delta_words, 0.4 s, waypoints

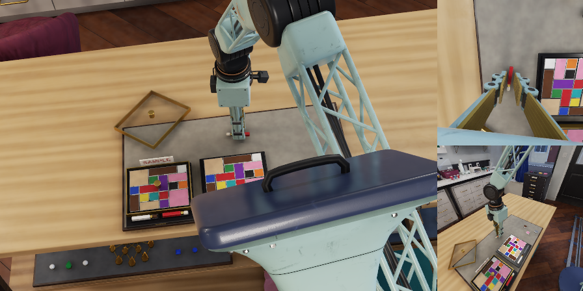R -65 1457 1128, 0 100 0, -5 0 -100, 20. Base. Camera 2301, -7 80 59, 100 8 0

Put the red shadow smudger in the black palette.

R down 2 tipaway 0 close 12 B500500500
